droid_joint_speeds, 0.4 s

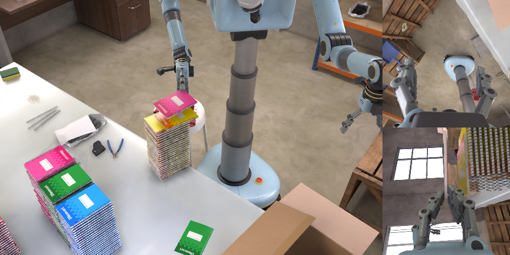R joints -59 13 124 37 26 -116, 245 -302 1072, 100 -9 -5, -5 1 -100, 6. L joints 54 0 62 0 -115 0, 614 241 1143, 0 0 -100, 0 -100 0, 104. Torso joints 644. Camera 1495 -399 2036, -73 8 -68, 11 99 -1

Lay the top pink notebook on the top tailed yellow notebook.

[-0.01, -0.03, 0.01, -0.06, -0.01, 0.03, 1.00, 0.00, 0.00, 0.01, 0.01, 0.00, 0.00, 0.00, 0.000]
